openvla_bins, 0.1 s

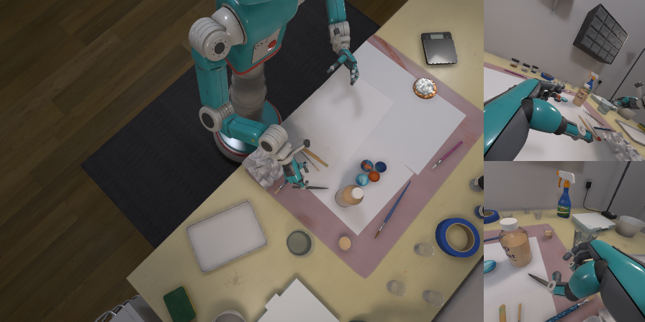R 188 46 859, 72 19 67, -4 97 -24, 12, tips 11 16 72, 11 46 73, 4 29 49, -6 26 44, -14 26 39. L 301 -261 920, -53 84 -13, -83 -47 32, 63, tips 10 8 81, 14 -69 82, 3 -70 83, -8 -70 80, -19 -69 68. Camera 970, -2 -24 -97

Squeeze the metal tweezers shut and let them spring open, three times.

128 128 129 128 128 128 47 128 128 128 128 128 128 128 128 128 128 128 128 128 128 128 129 128 129 128 128 128 255 128 128 128 128 128 128 128 128 128 128 128 128 128 128 128
